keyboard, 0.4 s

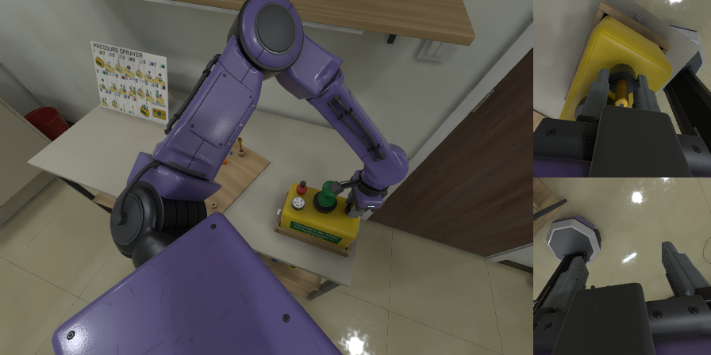R 652 283 -250, 0 100 0, 67 0 -74, 94. L 249 569 279, 0 100 1, -4 1 -100, 33. Base. Head 48 56. Camera 748, 0 83 56, 100 0 0

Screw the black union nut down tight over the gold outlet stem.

L> e47 x5
